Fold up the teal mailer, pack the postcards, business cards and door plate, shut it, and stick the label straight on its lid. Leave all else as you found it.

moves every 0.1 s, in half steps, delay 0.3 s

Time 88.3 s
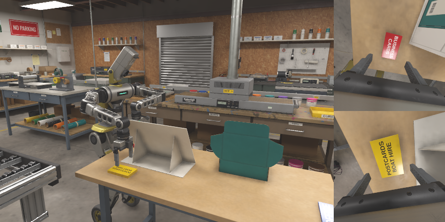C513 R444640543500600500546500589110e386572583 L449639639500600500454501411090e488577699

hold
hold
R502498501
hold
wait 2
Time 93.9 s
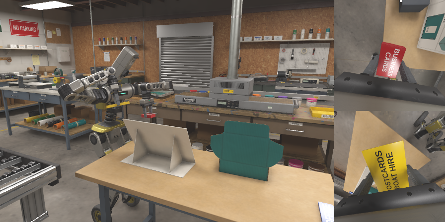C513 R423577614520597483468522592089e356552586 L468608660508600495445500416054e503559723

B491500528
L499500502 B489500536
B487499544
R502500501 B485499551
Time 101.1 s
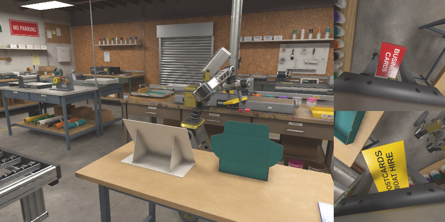C513 R624577645523597487452522585089e562552608 L660608699508600496461500408054e679559771

B563498462
B561498464
B559498465
L500498500 B556498466
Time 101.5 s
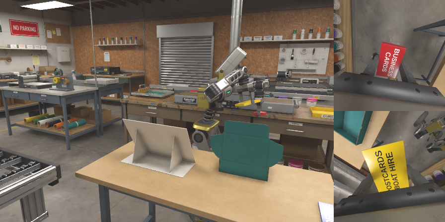C513 R639577627521597484463522590089e572552598 L681608676508600495450500414054e709559744

B554498467
B551499469
B549499471
B546499472
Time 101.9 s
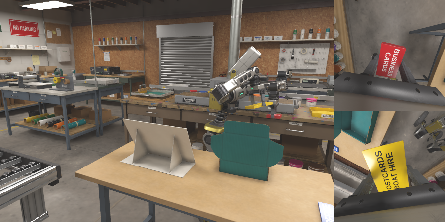C513 R650577610519597482473522594089e581552587 L697608654507600495441500419054e733559718

B543499474
B540499476
B538499477
B535499479
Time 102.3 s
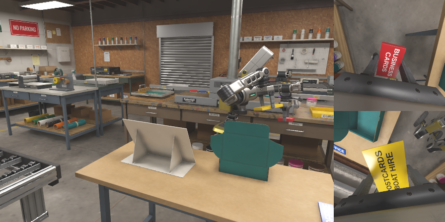C513 R658577594517597481482522596089e587552578 L709608634507600494434500425054e751559694

B531500481
L499500502 B528500483
R501498502 B525500485
B521499488
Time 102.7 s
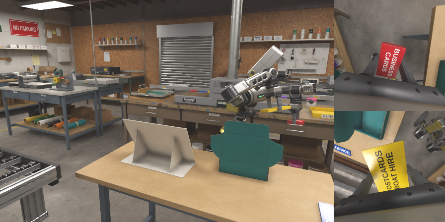C513 R663577582516597480488522597089e591552570 L716608618506600494429500430054e763559675

B517500490
R498498501 B514500491
B511500493
B508500495
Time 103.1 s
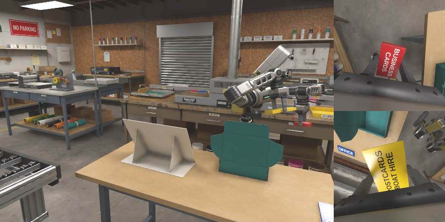C513 R666577574515597479492522597089e594551565 L721608608506600493426500433054e770559662

hold
B501500497
B500500491
B500500480
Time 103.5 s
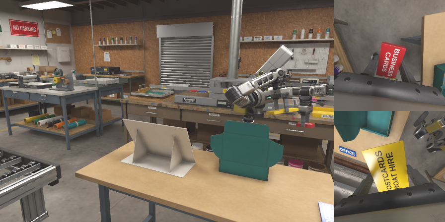C513 R667577571515597479494522597089e595552563 L722608604506600493424500434054e773559655

B500500468
B500500458
B500500450
R498500499 B500500442
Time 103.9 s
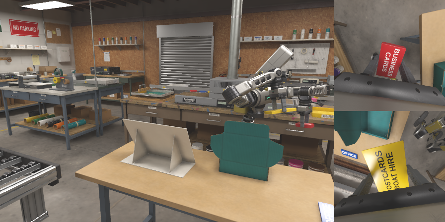C513 R662577571514597478498522597089e592552565 L719608601506600493422500438054e772559652

L498498499 B500500435
R498498501 L498498499500502500500 B500500430
B500500426
L500500500 B500500423
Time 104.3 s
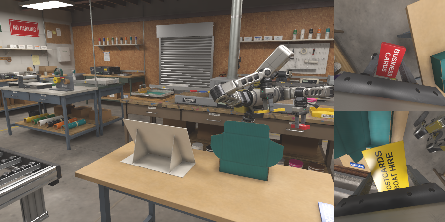C513 R646577573510597476514522596089e576552577 L707608593504600492413500451054e768559636

B500500422
B500500423
R500500500 B500500426
B500500430
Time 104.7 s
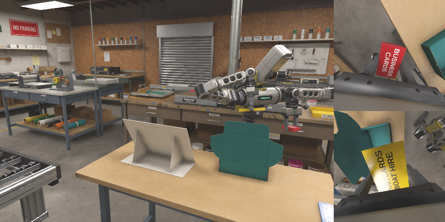C513 R623577580504597474536522590089e557552599 L687608585502600491404500474054e757559613

B500500435
B500500441
B500500448
B500500457
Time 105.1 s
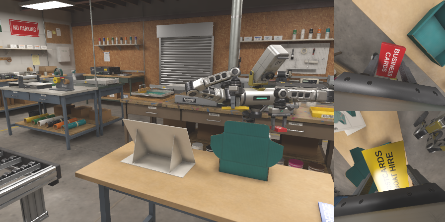C513 R603577591498597474556522580089e543552626 L667608582500600491400500496054e741559593

B500500467
R502498499 B500500478
L502500501 B500500488
L502500499500498500500
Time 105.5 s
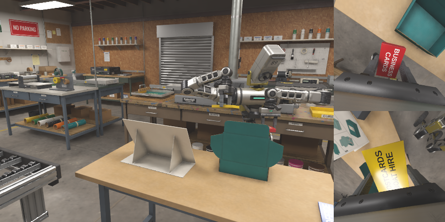C513 R592577601495597475567522571089e537552646 L654608583499600491401500511054e727559581

hold
hold
hold
R514530475504494499500
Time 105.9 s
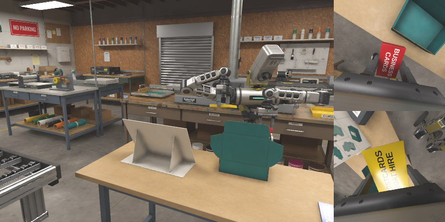C513 R590577603494597475569522569089e536552651 L651608583499600491401500513054e723559579

R528562450508490500500
R533572439511488499500
R534570441509486498500
R534572443509486498500
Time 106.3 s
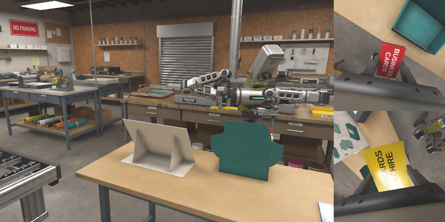C513 R592582599494597477567521571089e537552649 L651608583499600491401500513054e723559579

R532572441509486498500
R533570439507486498500e527512443
R533570439507488498500
R532570441508488500500
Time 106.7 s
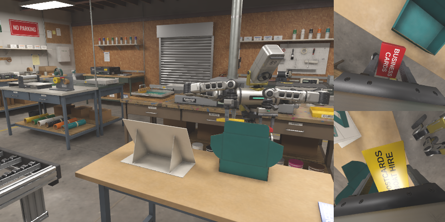C513 R599598586497599485560514579089e541554636 L651608583499600491401500513054e723559579

R532572441508486500500
R532572441509486498500
R532570441509488498500
R532570441509488498500
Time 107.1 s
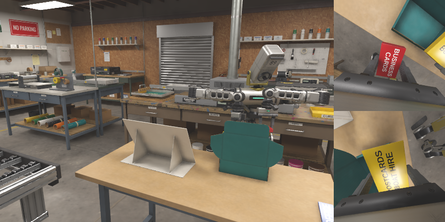C513 R606614573498600492552508585089e548558622 L651608583499600491401500513054e723559579

R531566445507488498500
R519540466502492499500
R506512487500496500500
hold
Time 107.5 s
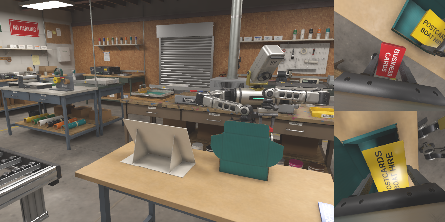C513 R613630560500600499544501590089e559565610 L651608583499600491401500513054e723559579

hold
R497536491
R491572481
R491582481
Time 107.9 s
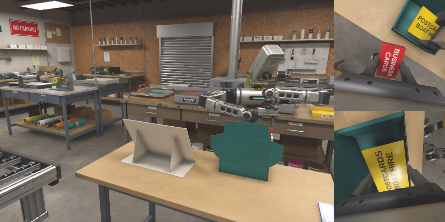C513 R615633557500600500541500591089e563568607 L651608583499600491401500513054e723559579

R494574486e515532492
R496564493e512522493
R499552498e509524497
R500528500e504516499
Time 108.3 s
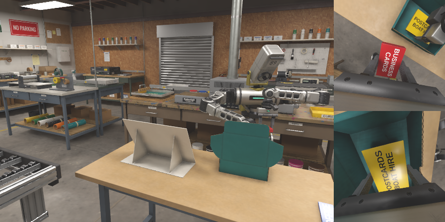C513 R613647554500600500541499591089e565575605 L651608583499600491401500513054e723559579

hold
R500502500
hold
R500500500
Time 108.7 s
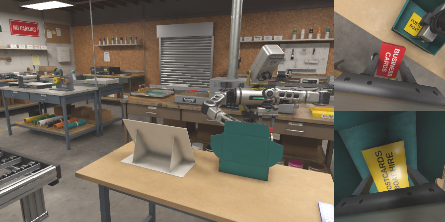C513 R613656553500600500541500591089e567579604 L651608583499600491401500513054e723559579

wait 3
R500500500500500500514 L513502506502474501500
L528506510501448502500
L534506512501440502500
R500492500 L531506514503440503500
R499458502 L531506514504440501500
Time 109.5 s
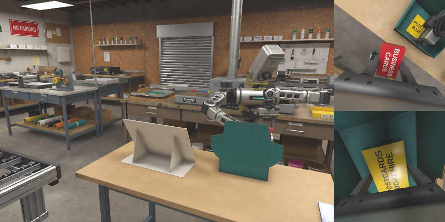C513 R613656553500600500541500591103e567579604 L653608584500600492400500499054e724559579

R503420505 L531508514504440501500
R507406512500498500500 L531506514501440502500
R506410521499494502500 L531506514501440502500
R503420530499486504500 L532506512503440503500
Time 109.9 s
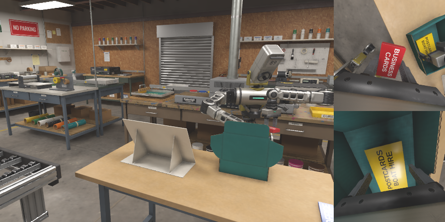C513 R613650553500600500541500591103e566577605 L660610586501600494411498455054e730559579

R502430536498476506500 L531508514504440501500
R497438537496462507500 L531508514504440501500e534494510
R489444536495454509500 L532506512501440502500
R485446535495448511500 L530504513501440502500
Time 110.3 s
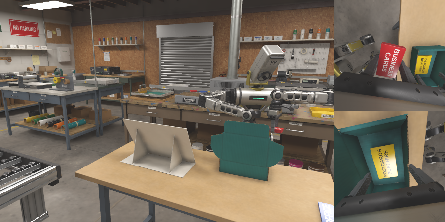C513 R614631559498600499534502594103e562568607 L667611589501600496441498420054e737560581

R486446533494444513500 L530506513504440501500
R485446531494444513500 L530508513503440503500
R485446531496446513500 L528506512501446502500
R485446531497446511500e481468530 L519504508502466501500
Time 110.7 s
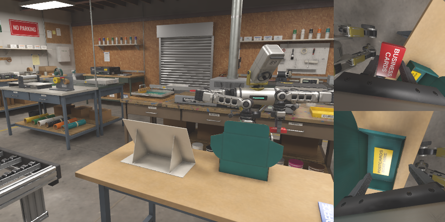C513 R612618567492599492497508600103e557561612 L674613592501600498483499402054e744559584

R485446531495444511500
R485446531494444513500
R486446531494444513500
R486446531495444511500
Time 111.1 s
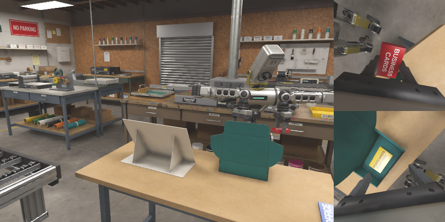C513 R608606574488598483455510589103e553554618 L679614594500600500515500401054e751560586

R486446531495446511500
R488446532494446513500
R488446532494444513500 L500498500
R488446532494444513500
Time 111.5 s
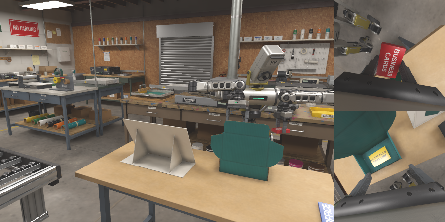C513 R605594581489596473421508561103e547550626 L679614594500600501515501401054e751560586

R489450530495448511500e484492541
R493468517498468508500
hold
hold
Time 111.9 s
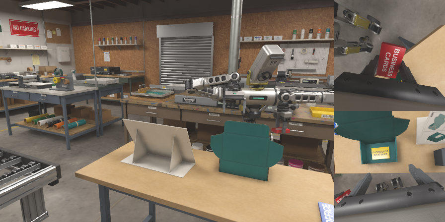C513 R602582588493593464403502522103e543549635 L679614594500600501515500401054e751560586

R500502500
B500500499
B504500493
B510500481
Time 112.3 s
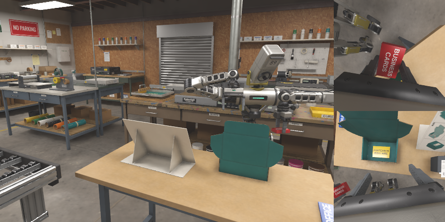C513 R602579589494593463401499513103e542548638 L679614594500600500515500401054e751560586

B518499467
B524499454
R498500499 L496500499 B530499444
B534498436
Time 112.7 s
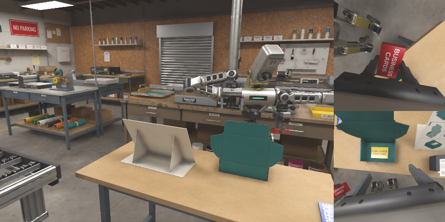C513 R598579589493593463402499518103e540548639 L676614591500600500511500401054e748560582

R498500499 B536498430
B537497427
R499500502 B537497428
B536498431
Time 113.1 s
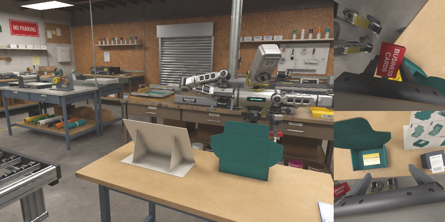C513 R581579589486593465406499535103e534548648 L658614577500600500493500400054e729560557

L500500500 B533498437
B529498445
B523499455
L502500501499500502500 B517500467
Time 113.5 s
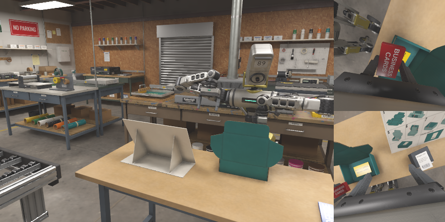C513 R561579593479593469416500555103e528548661 L633614564500600500471501404054e698560529

B510500481
R502500499
L502498501
hold
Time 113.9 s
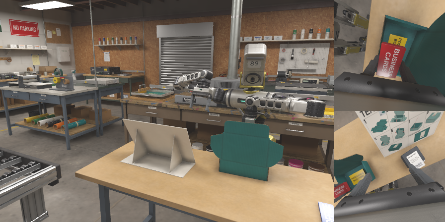C513 R550579597476593472424500565103e526548670 L618614560500600500460500409054e675560515

hold
hold
L492544493
L486586485500502500500
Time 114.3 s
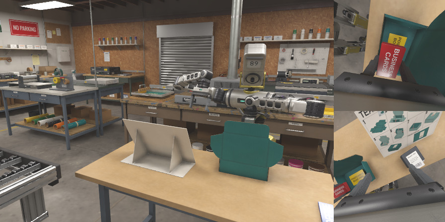C513 R550579597475593472424499565103e525548671 L618614560500600500459500409054e674560514

L485600481
L485598479
L485594481
L489586482e495538503
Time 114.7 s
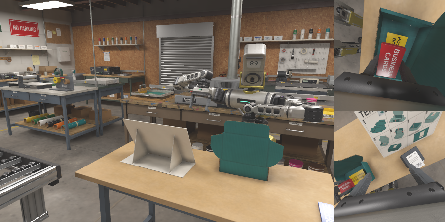C513 R550579597475593472424499565103e525548671 L616626557500600500459500409054e673565514

L493574488
L498560493
L501534498
L500510500
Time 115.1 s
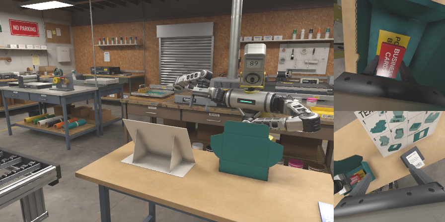C513 R550579597475593472424499565103e525548671 L613646553500600500459500409054e672576514

L500502500500500500500
hold
L500500500
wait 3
L500500500500500500536
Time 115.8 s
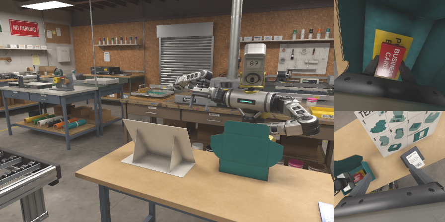C513 R550579597475593472424499565103e525548671 L613653553500600500458500409054e672580515

hold
hold
hold
hold
hold
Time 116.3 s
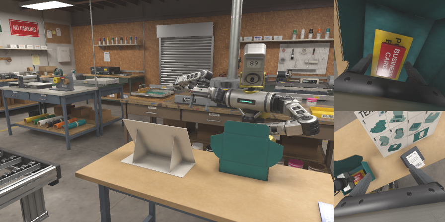C513 R550579597475593472424499565103e525548671 L613653553500600500458500409090e672580515

L500498500
L501466502
L504424507
L513410512
L526418516501498498500
L547432512504494495500
L566448503504490493500
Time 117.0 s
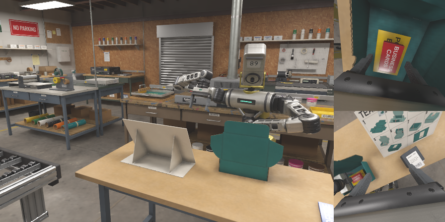C513 R550579597475593472424499565103e525548671 L613644554500600500459500409090e672576514

L583460489504488493500
L593468476507486492500
L596472466509482492500e622486524
L597472462511480493500
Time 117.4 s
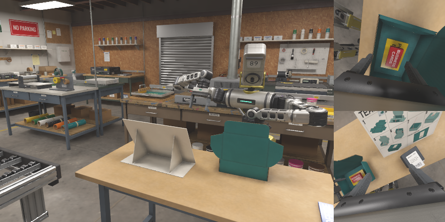C513 R550579597475593472424500565103e525548671 L623629556502600502462503407090e681569513

L594474459510478495500
L591478454510476495500
L585482446509472497500
L580486436509468497500
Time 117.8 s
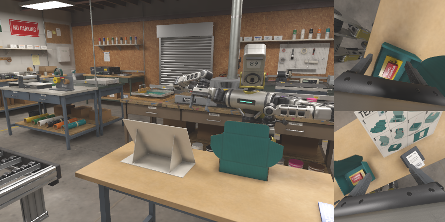C513 R550579597475593472424500565103e525548671 L644622549506599509475510404090e708567518

L572492427507466496500
L562498418505462497500
L550506410503460497500
L537514405500458494500
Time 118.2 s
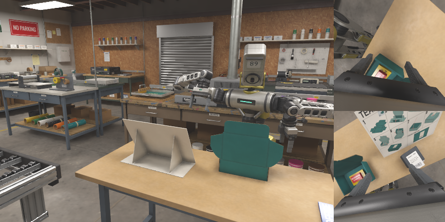C513 R550579597475593472424500565103e525548671 L663618538505598517496517402090e731569533

L522520398496458493500
L510526397494458492500
L502530396493458494500
L494534396492460493500
